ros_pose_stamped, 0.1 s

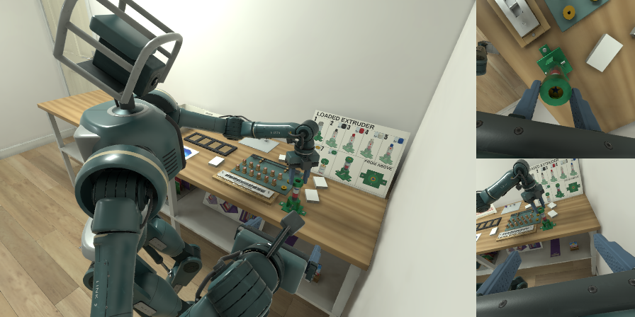R 370 -353 1129, 54 73 -41, 78 -62 -7, 110. L 574 70 943, 1 0 -100, 100 3 1, 44. Base. Camera 219 -679 1510, 14 84 -52, 99 -13 4
right_pose: {position: {x: 0.3698, y: -0.3530, z: 1.1294}, orientation: {x: -0.763, y: -0.350, z: -0.476, w: 0.261}}
right_gripper: {position: 0.1100}
left_pose: {position: {x: 0.5735, y: 0.0696, z: 0.9427}, orientation: {x: 0.695, y: 0.719, z: 0.006, w: 0.003}}
left_gripper: {position: 0.0444}
base: {forward: 0.0000, left: 0.0000, turn_left: 0.000}

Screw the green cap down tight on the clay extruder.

right_pose: {position: {x: 0.3699, y: -0.3530, z: 1.1293}, orientation: {x: -0.763, y: -0.350, z: -0.476, w: 0.261}}
left_pose: {position: {x: 0.5726, y: 0.0693, z: 0.9427}, orientation: {x: 0.701, y: 0.713, z: 0.006, w: 0.003}}
left_gripper: {position: 0.0331}
base: {forward: -0.0003, left: 0.0000, turn_left: 0.000}
